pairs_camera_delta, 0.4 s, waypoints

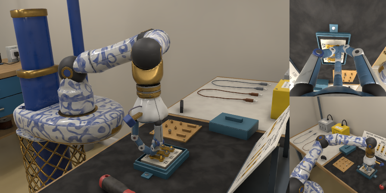R 18 138 719, 5 95 30, -47 -24 85, 0, tips 0 -5 145, 7 4 145, -6 5 146. Base. Camera 402, -5 -95 -31

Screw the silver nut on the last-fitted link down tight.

position x=+0 y=+1 z=+1 rotation rx=-0.4 ry=-11.6 rz=-3.3 grip=+16 thumb thumb_x=+0 thumb_y=-11 thumb_z=+2 index index_x=+6 index_y=+3 index_z=+2 middle middle_x=-8 middle_y=+4 middle_z=+1 | base forward=+0 left=+0 turn_left=+0.0
